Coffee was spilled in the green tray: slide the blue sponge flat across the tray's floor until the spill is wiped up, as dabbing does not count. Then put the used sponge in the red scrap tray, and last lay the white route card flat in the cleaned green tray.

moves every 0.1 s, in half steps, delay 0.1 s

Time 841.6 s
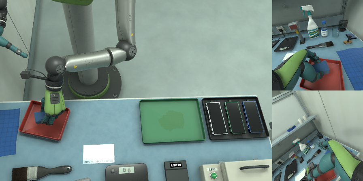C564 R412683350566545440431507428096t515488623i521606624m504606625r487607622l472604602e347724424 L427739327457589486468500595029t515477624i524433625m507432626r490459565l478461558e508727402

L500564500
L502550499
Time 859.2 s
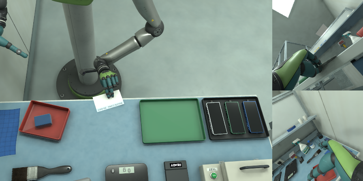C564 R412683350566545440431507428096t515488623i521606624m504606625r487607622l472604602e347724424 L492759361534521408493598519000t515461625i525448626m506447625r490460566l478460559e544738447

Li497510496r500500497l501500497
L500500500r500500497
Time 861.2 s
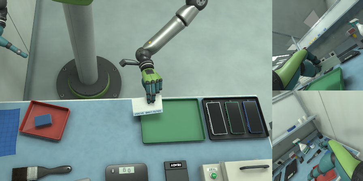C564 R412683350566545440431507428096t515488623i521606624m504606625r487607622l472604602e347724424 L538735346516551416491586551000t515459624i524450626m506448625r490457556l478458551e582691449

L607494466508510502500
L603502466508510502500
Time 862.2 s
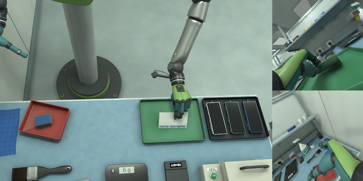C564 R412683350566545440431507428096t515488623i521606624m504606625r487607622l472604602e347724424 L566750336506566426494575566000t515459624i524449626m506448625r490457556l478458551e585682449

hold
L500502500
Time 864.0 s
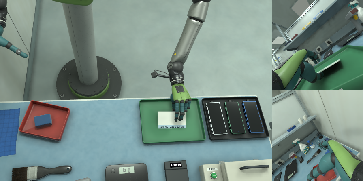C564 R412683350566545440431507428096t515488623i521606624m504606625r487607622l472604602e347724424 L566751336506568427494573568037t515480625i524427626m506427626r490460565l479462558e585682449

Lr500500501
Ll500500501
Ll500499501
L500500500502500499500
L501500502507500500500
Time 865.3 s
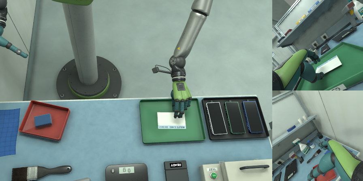C564 R412683350566545440431507428096t515488623i521606624m504606625r487607622l472604602e347724424 L566750341505582442493558581038t515480625i524427626m506427626r490460566l478461560e587671450

L495428540507500500500
L494418550504500500500
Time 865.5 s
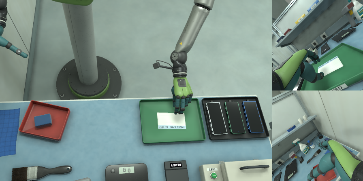C564 R412683350566545440431507428096t515488623i521606624m504606625r487607622l472604602e347724424 L565745345505584447493554584038t515480625i524427626m506427626r490460566l478461560e587662451

L494418554505500501500
L496432549
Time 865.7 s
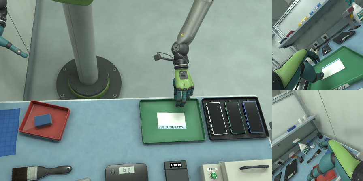C564 R412683350566545440431507428096t515488623i521606624m504606625r487607622l472604602e347724424 L565736350505585448493552585038t515480625i524427626m506427626r490460566l478461560e586649452

L496450537503500501500
L498474520
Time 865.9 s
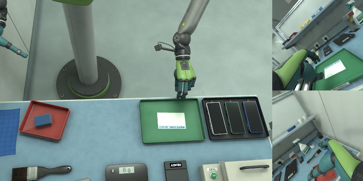C564 R412683350566545440431507428096t515488623i521606624m504606625r487607622l472604602e347724424 L565728356505586450492551586038t515480625i524427626m506427626r490460566l478461560e584638455

hold
L502500499
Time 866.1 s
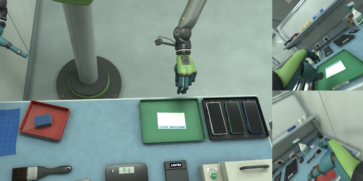C564 R412683350566545440431507428096t515488623i521606624m504606625r487607622l472604602e347724424 L564725359505587450492550586038t515480625i524427626m506427626r490460566l478461560e583633457

hold
hold
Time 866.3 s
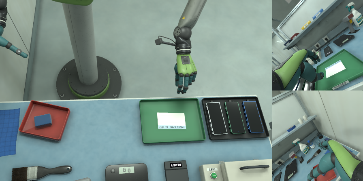C564 R412683350566545440431507428096t515488623i521606624m504606625r487607622l472604602e347724424 L564725359504587450492550586038t515480625i524427626m506427626r490460566l478461560e583633457

hold
hold
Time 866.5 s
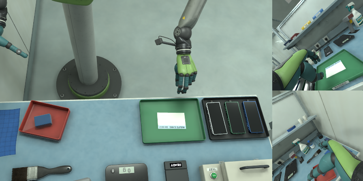C564 R412683350566545440431507428096t515488623i521606624m504606625r487607622l472604602e347724424 L564725359504587450492550586038t515480625i524427626m506427626r490460566l478461560e583633457

hold
hold
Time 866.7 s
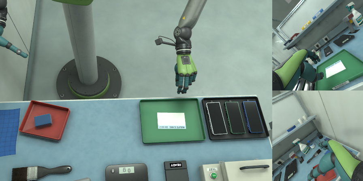C564 R412683350566545440431507428096t515488623i521606624m504606625r487607622l472604602e347724424 L564725359504587450492550586038t515480625i524427626m506427626r490460566l478461560e583633457

hold
hold
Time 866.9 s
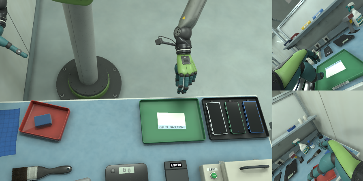C564 R412683350566545440431507428096t515488623i521606624m504606625r487607622l472604602e347724424 L564725359504587450492550586038t515480625i524427626m506427626r490460566l478461560e583633457

done
